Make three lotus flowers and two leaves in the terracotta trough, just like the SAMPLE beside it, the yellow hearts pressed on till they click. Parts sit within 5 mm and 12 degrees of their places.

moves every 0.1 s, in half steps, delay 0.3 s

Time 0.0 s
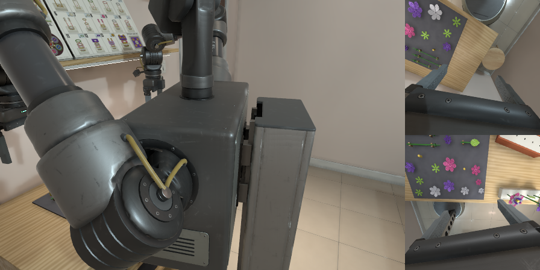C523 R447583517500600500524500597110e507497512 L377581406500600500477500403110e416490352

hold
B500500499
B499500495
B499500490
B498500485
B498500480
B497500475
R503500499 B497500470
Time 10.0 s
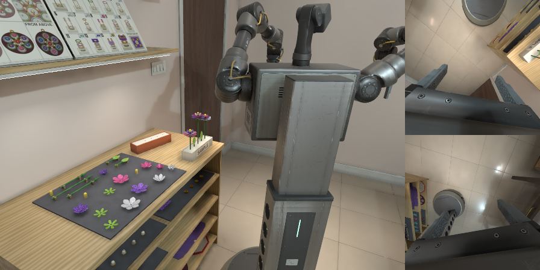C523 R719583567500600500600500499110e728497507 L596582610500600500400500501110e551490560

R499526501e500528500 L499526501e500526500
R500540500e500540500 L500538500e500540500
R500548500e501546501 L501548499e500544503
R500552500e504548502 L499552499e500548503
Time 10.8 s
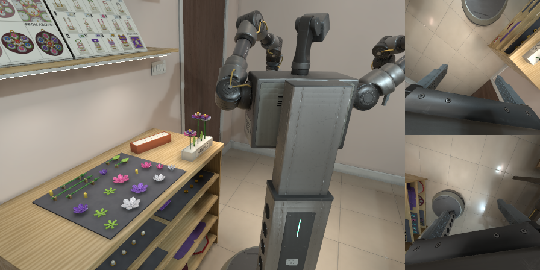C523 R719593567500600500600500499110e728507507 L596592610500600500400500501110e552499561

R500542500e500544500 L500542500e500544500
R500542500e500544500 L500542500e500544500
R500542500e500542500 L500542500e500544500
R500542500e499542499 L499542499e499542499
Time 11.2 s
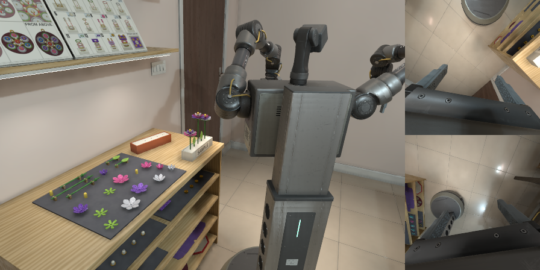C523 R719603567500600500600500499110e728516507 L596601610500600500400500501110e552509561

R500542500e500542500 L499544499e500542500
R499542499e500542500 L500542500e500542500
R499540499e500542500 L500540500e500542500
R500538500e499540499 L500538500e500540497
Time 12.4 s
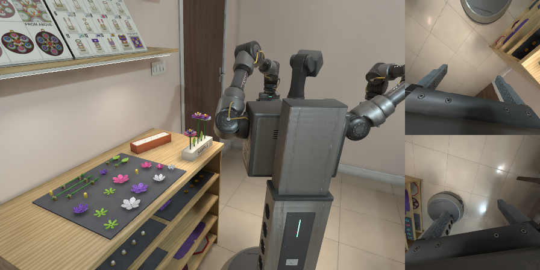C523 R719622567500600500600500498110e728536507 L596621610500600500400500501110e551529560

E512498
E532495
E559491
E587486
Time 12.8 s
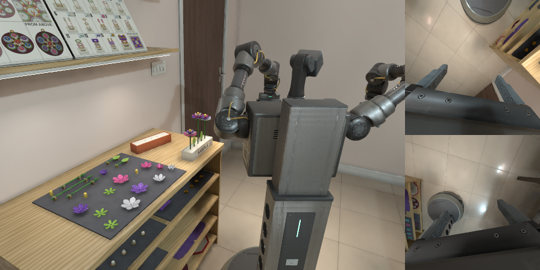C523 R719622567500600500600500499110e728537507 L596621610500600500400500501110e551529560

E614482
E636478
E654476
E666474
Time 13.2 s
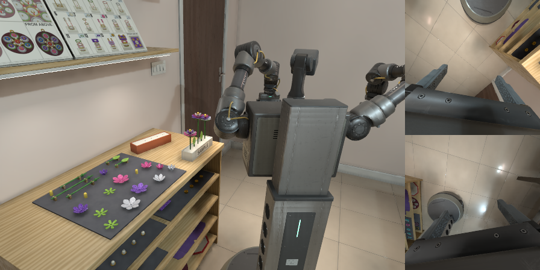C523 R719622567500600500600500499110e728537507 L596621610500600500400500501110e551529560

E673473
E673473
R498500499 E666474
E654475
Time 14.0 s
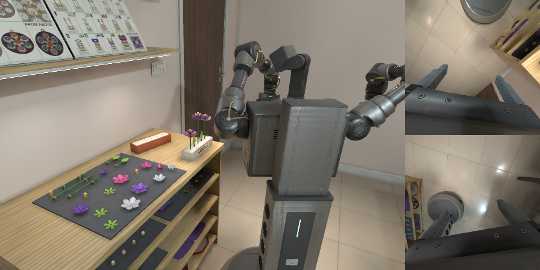C523 R719622567500600500600500499110e728537507 L596621610500600500400500501110e551529560

R500500500
hold
hold
hold
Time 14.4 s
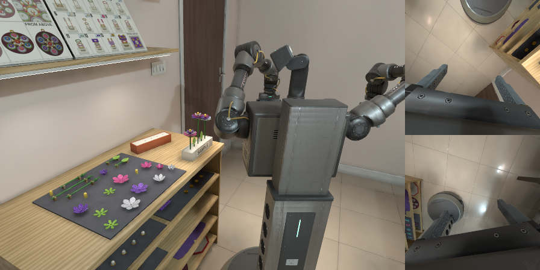C523 R719622567500600500600500499110e728537507 L596621610500600500400500501110e551529560

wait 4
L499502498499500498500
L501502496496498495500
L503504495495498491500
L505506494492496488500
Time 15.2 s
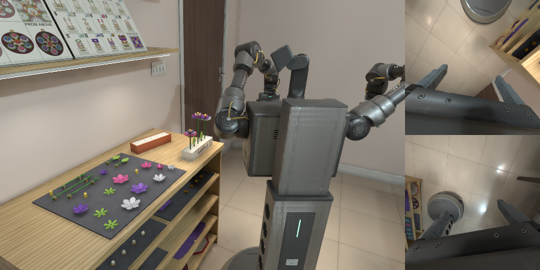C523 R719622567500600500600500499110e728537507 L596621610500600500400500501110e551529560

L506506492491496486500
L507506489490494482500e450514528
L507506488487494479500e437520534
L505502488486492475500e428524537
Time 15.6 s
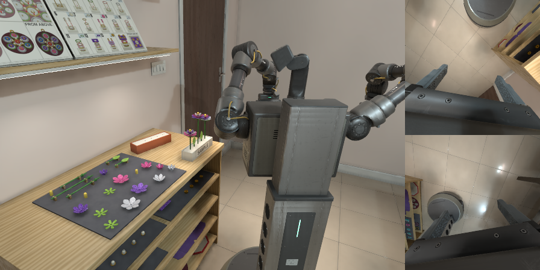C523 R719622567500600500600500499110e728537507 L597622609507600496400507499110e546531564

L505498490485490471500e419530537
L503494491484488469500e411536538
L500490494484484467500e404544536
L493484498483482465500e397552532
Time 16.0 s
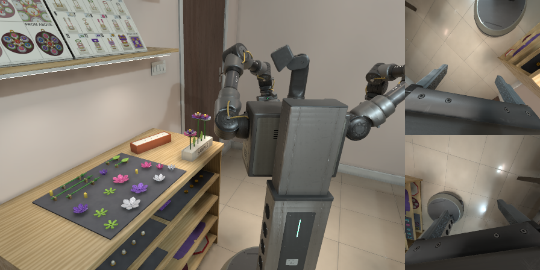C523 R719622567500600500600500499110e728537507 L598623607520597489402519494110e536534569

L487480504483480464500e391560525
L478474509484478463500e384566519
L467470516484476461500e380574512
L455466522486472460500e375580501
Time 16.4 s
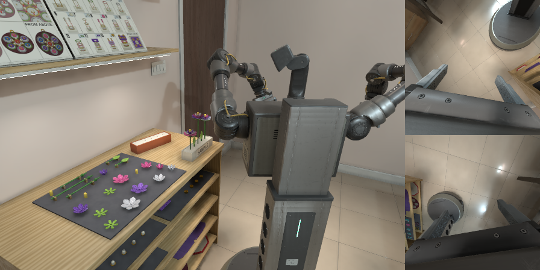C523 R719623567500600500600500499110e728537507 L598621606543589482410539481110e517542576

L440464529486468462500e375586488
L425464534487466464500e375590476
L409466536489464464500e376586458
L395468539489460466500e378584443
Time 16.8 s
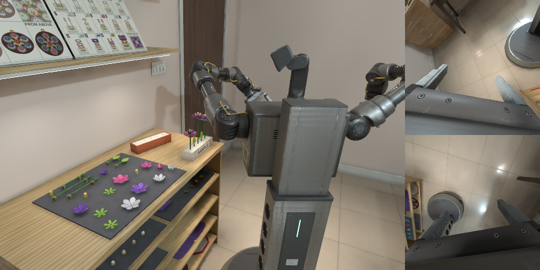C523 R719622567500600500600500499110e728537507 L592615609568571483429558461110e493557579

L380472537493458469500e382586430
L366476535494456473500e391578416
L353480531495454476500e399568403
L343484521496452480500e406562391
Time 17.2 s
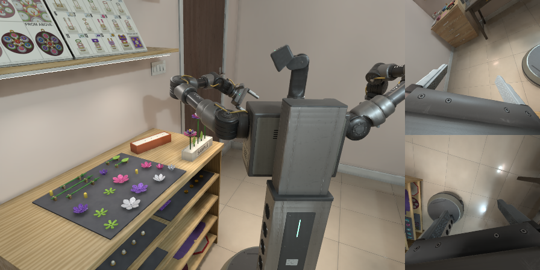C523 R719622567500600500600500499110e728537507 L574608616586551498458569441110e467574571

L336486511497450484500e413552380
L335488501498450488500e428536374
L336486490500452492500e439518370
L341486480501454496500e452508370
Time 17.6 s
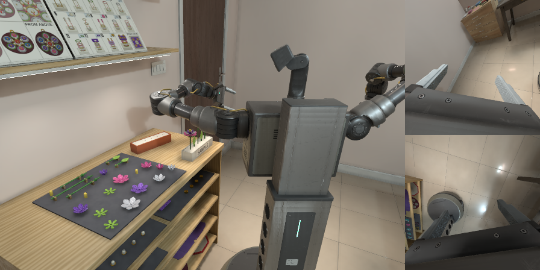C523 R719622567500600500600500499110e728537507 L544603623590536526492571430110e446589552

L346482470500454500500e463498373
L354480461501456504500e472488375
L363476454502458508500e481478378
L376470450503460510500e494470385
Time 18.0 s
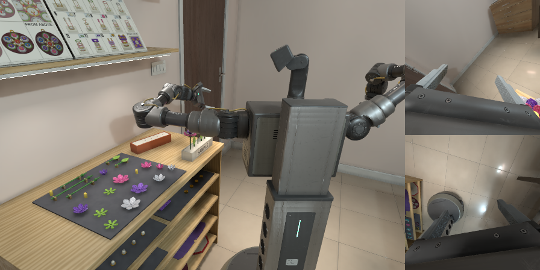C523 R719622567500600500600500499110e728537507 L510601621578531555521570432110e432594525

L392468447502464512500e502462397
L404466448500466513500e505454402
L418464450502470514500e512456415
L431462452502472514500e516452422
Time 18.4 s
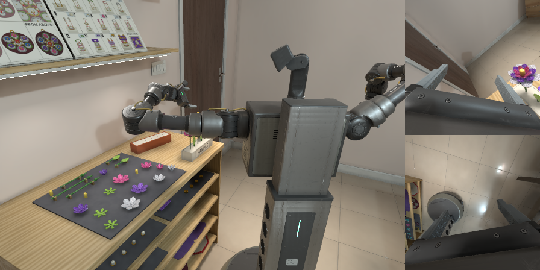C523 R719622567500600500600500499110e728536507 L482596613556532576537572442110e428590500

L442464455502476514500e519452433
L455468462500480515500e518456444
L463468467502484512500e518464455
L472474471501486510500e518468463
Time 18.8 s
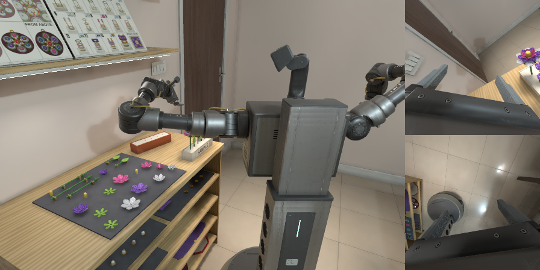C523 R719622567500600500600500499110e728537507 L464588602535536587542577452110e430581482

L478476477501488510500e516470470
L484482482500492508500
L490488488499494504500
L496494495
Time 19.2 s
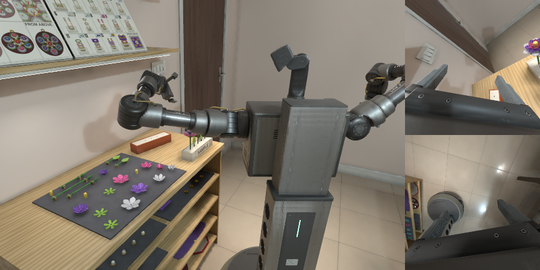C523 R719622567500600500600500499110e728537507 L456582595521537591541581458110e434573472

L498498499
L498500501501500502500
hold
hold
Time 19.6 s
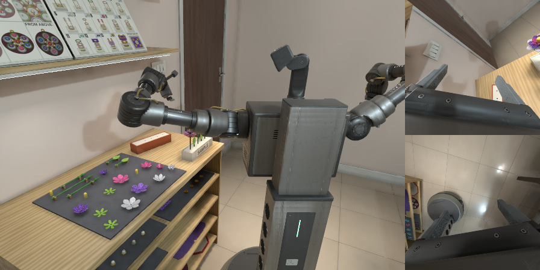C523 R719622567500600500600500499110e728537507 L454579592515538591540582459110e436569469

L495488491496498499500
L485484477491496499495
L464506452481492500500
L448538432471488501486
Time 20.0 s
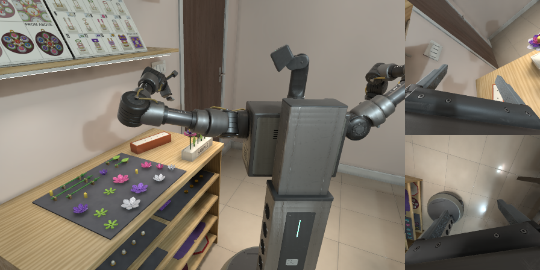C523 R719622567500600500600500499110e728537507 L454579592514538591539583460110e436569469

L437558419465484500500
L437564417465484500491
L437564419465484500500
L435562419463482501491
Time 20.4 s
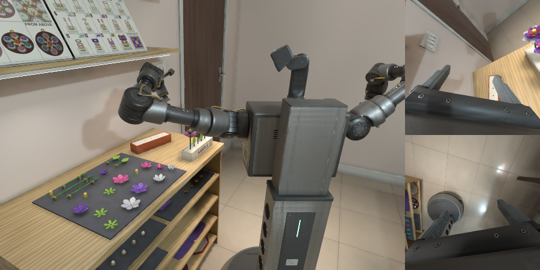C523 R719622567500600500600500499110e728537507 L447581584510549587542577452096e439564463

L437560417463482503500
L437558417465482502491
L436560415465482502500
L437558417465482502491
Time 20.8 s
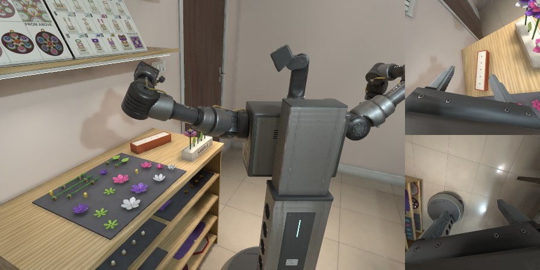C523 R719622567500600500600500499110e728537507 L432595565499571570549562438078e447555455

L437558417465480502500
L437556417466480504491
L438556414466480504500
L438556412464480505491
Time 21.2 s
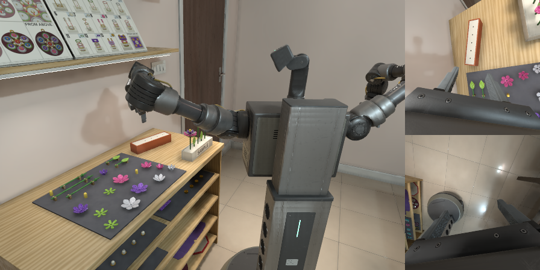C523 R719622567500600500600500499110e728537507 L421606550491584553555549432060e450550455

L438554414466480504500
L438554414466480504491
L439552416466480506500
L438552412464480507493
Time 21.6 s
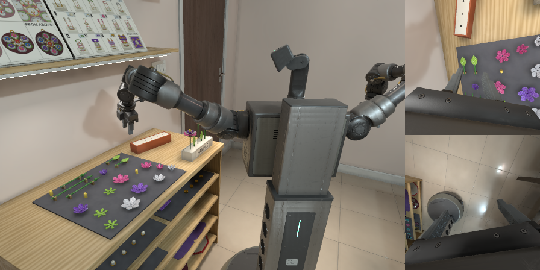C523 R719622567500600500600500499110e728537507 L408617533483594529564533430042e451544459

L438552414466480506500
L440552414467480508500
L438550414467480508500
L439548416467480508500e465534550
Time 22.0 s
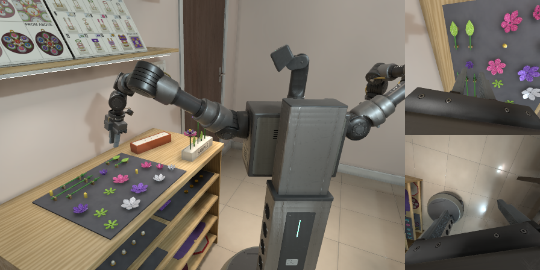C523 R719622567500600500600500499110e728537507 L394629513477597500573518434026e448543469

L439548416467480508500
L441548418467482508500
L442546421467482508500
L449544430471484509500
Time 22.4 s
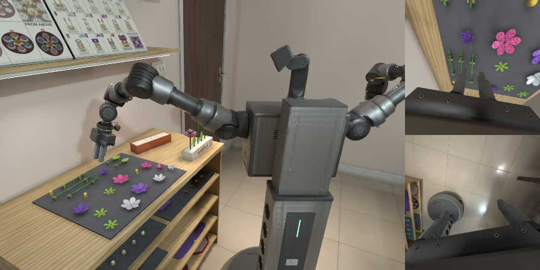C523 R719622567500600500600500499110e728537507 L383638497474594478581508441026e443547477

L466542452479490506500
L482536474489496504500
L493522492
hold
